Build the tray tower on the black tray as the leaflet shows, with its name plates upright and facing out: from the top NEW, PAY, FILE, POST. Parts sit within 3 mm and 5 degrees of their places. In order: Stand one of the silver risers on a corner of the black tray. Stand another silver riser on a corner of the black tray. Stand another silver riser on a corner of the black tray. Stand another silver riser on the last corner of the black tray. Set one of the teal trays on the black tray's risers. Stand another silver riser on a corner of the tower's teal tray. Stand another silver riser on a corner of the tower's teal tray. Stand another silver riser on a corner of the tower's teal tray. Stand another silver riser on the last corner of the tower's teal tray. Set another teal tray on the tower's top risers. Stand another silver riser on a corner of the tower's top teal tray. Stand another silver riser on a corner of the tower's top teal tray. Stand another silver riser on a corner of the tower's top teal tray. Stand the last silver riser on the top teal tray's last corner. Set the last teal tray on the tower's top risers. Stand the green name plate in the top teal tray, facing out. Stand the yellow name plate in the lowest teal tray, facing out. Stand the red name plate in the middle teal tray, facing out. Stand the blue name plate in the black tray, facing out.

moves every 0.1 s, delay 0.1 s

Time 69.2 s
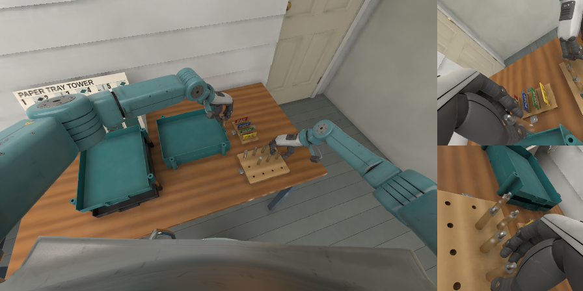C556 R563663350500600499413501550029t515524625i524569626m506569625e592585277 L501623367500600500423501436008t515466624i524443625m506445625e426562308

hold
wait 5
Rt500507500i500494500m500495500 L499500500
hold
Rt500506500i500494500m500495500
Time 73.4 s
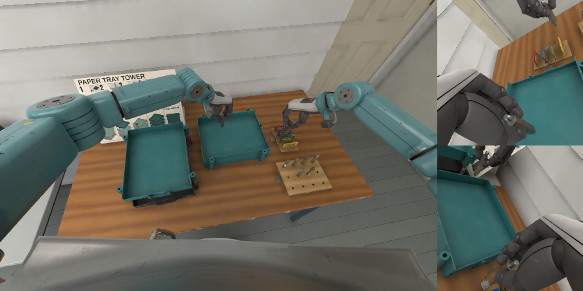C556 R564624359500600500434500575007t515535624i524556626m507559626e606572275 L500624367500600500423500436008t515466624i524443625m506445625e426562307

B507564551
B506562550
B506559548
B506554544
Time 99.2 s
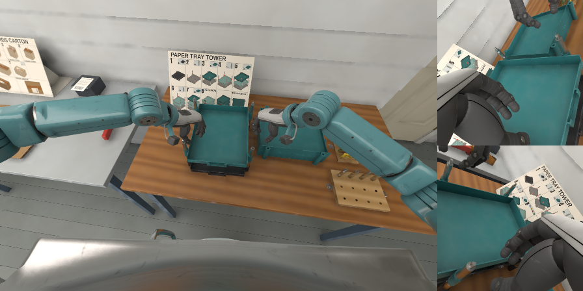C556 R535619343497600500444498583030t515524625i524569626m507570626e601581273 L476619341501600497433498426031t515476624i523430625m506431625e393557296

hold
L500500500
B502497501
B507489505
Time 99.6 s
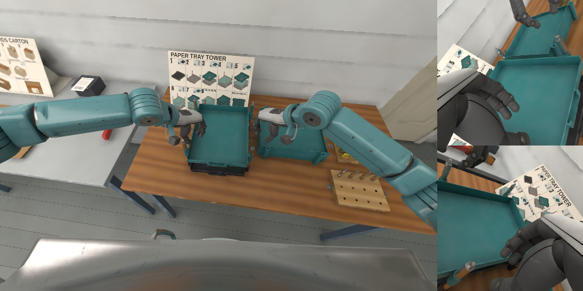C556 R535619343497600500444499583030t515524625i524569626m507570626e601581273 L476619341501600497433498426031t515476624i523430625m506431625e393557296

B514477510
B521466515
B527458519
B531453522
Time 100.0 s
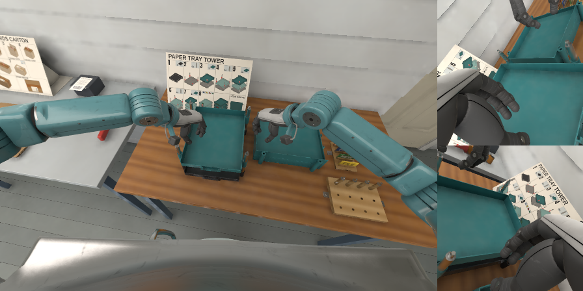C556 R535619343497600500444498583030t515524625i524569626m507570626e599581271 L476619341501600497433499426031t515476624i523430625m506431625e392557296

B533451523
L500500500 B532452523
B530455521
B525461518
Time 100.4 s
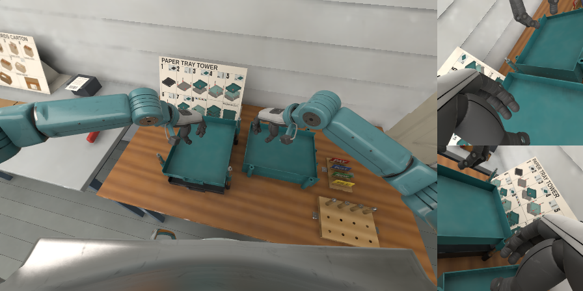C556 R535619343497600500444499583030t515524625i524569626m507570626e599581271 L476619341501600497433498426031t515476624i523430625m506431625e391557295

B519470514
B513481509
B505492504
hold
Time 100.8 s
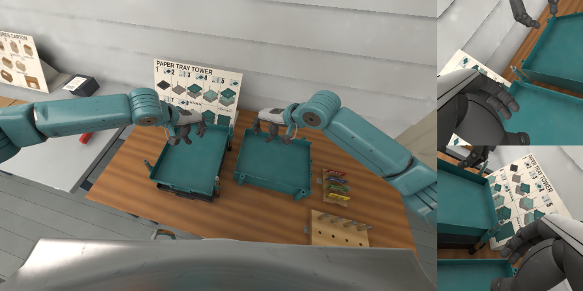C556 R535619343497600499444498583030t515524625i524569626m507570626e600581272 L476619341501600497433498426031t515476624i523430625m506431625e392557295

hold
hold
hold
hold
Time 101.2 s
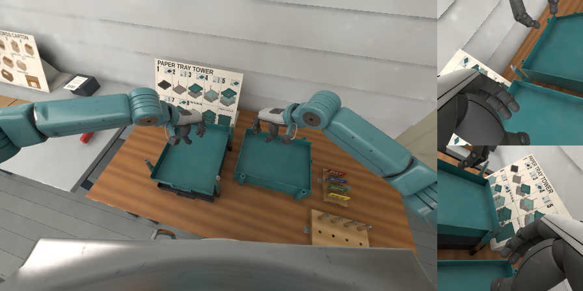C556 R535619343497600500444498583030t515524625i524569626m507570626e601581273 L476619341501600497433498426031t515476624i523430625m506431625e393557296

hold
hold
hold
R506504505500504501500 L510504497499498500500
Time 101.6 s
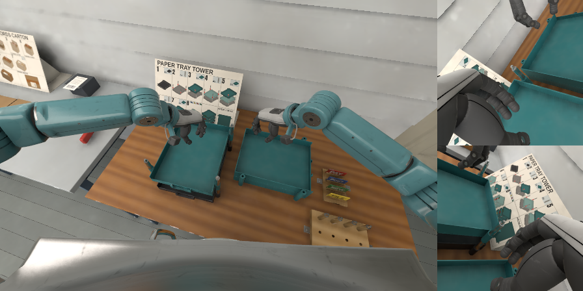C556 R535619343497600500444498583030t515524625i524569626m507570626e601581273 L476619341501600497433498426031t515476624i523430625m506431625e393557296

R513508509500508502500 L521508493498496499500
R520513513499513502500 L532512490498494499500
R524516517499516503500 L540515488497492499500
R525517519500517503500 L543516487497491499500
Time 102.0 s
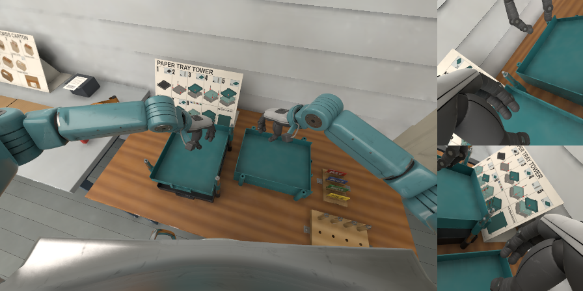C556 R541623348494600499456498590030t515524625i524569626m507570626e602582272 L487623337502600494438497421031t515476624i523430625m506431625e400562298

R525517518500517503500 L543516486497491499500e539519508
R525517518500517503500 L542516486497492499500e540517506
R525517518500517503500 L542517486497492499500e541518503
R526517518500518503500 L543517486497491499500e543518500
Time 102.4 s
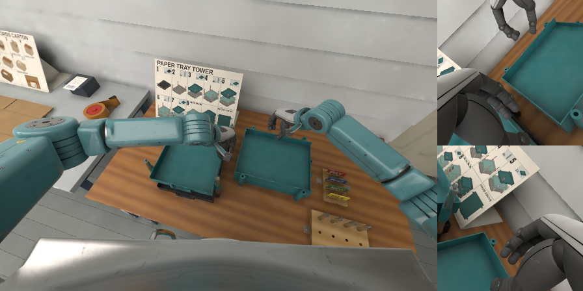C556 R552630356489599501481497598030t515524625i524569626m507570626e601584270 L505630331505599489449493414031t515476624i523430625m506431625e416570302

R525517518500518503500 L543516486496491499500
R525516519500517502500 L543516486496492499500
R525517518500517502500 L542516487497492499500
R524518518500517503500 L542517486497492498500
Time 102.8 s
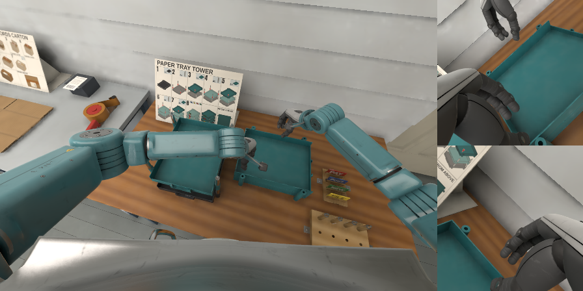C556 R563637364485599503507498600030t515524625i524569626m507570626e598587270 L524637325507598484460488409031t515476624i523430625m506431625e435577300

R523520516500516503500 L539519487498492498500
R518522513500512502500 L529523490499494499500
R511525508500507500500 L518525494499497500500e523505489
R505522504 L508521498
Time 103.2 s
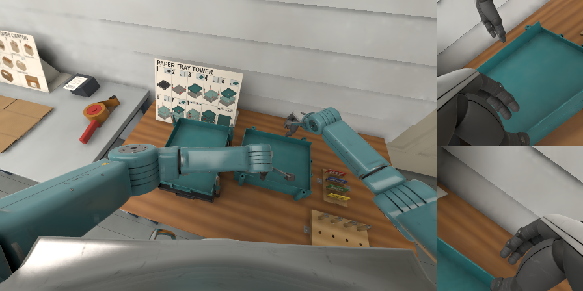C556 R571647370482598506527499596030t515524625i524569626m507570626e592588273 L539646320510598481470485406031t515476624i523430625m506431625e453583294

R502516502 L502516499
R500509500 L500509500
R500503500
hold
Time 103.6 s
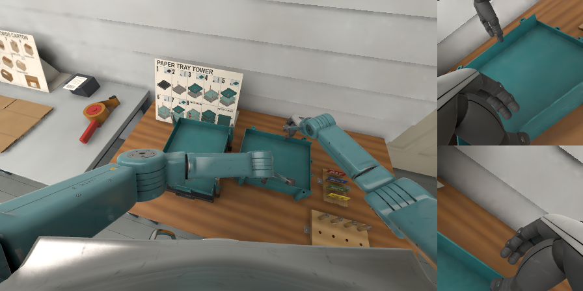C556 R572653371483598506528499596030t515524625i524569626m507570626e589589274 L540652320510598481470485406031t515476624i523430625m506431625e457584291

hold
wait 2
L499500499
R499500499
hold
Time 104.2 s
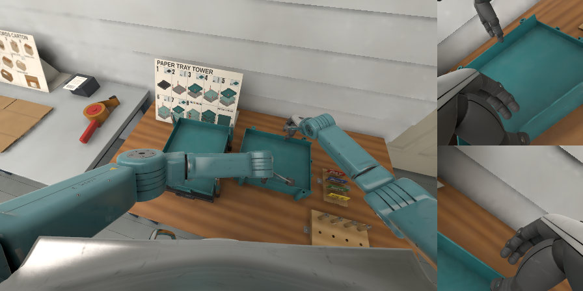C556 R572653371483598507528499596030t515524625i524569626m507570626e589590274 L540652319511598481470485406031t515476624i523430625m506431625e457584291

R500500500
hold
hold
R500507500500500501500t500507500i500494500m500494500 L500508500t500496500i500505500m500505500
R500515500 L500515500
